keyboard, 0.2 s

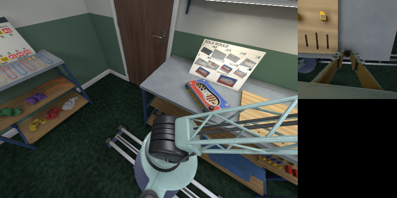R 963 566 -30, 0 100 0, 77 0 -64, 27. Base. Camera 595, 0 77 63, 100 0 0

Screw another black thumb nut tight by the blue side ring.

> a2 r16 w2 q1 x27
